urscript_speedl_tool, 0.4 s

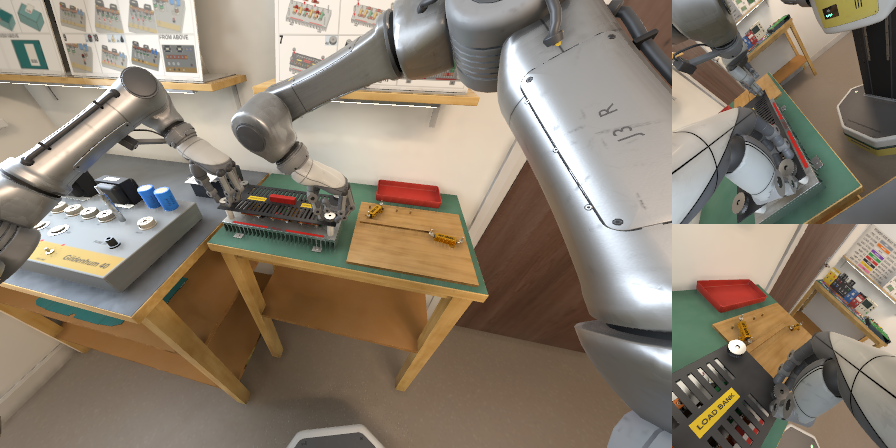R -14 324 408, 0 100 1, 100 0 1, 20, tips 15 32 135, 26 68 136, 7 69 136, -11 43 71. L -284 324 470, 0 100 0, -97 0 26, 22, tips 15 -32 134, 26 -70 135, 6 -69 135, -11 -44 71. Base. Head -5 41. Camera 421, 0 65 76, 100 0 0

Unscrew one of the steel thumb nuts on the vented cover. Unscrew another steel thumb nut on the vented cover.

speedl(in_tool([-0.001, 0.000, 0.000, 0.01, 0.00, -0.77]), a=5) # right
rq_move(250) # right
set_thumb([0.003, 0.030, -0.011]) # right
set_index([-0.003, -0.017, -0.005]) # right
set_middle([-0.002, -0.014, -0.007]) # right
set_ring([0.000, 0.000, -0.013]) # right
speedl(in_tool([0.001, 0.001, 0.001, -0.01, 0.00, -0.75]), a=5) # left
rq_move(245) # left
set_thumb([0.002, -0.030, -0.007]) # left
set_index([-0.002, 0.019, -0.002]) # left
set_middle([0.000, 0.006, -0.003]) # left
set_ring([0.000, 0.001, -0.007]) # left
set_base([0.000, 0.000, 0.000])
set_head([0.00, 0.00])
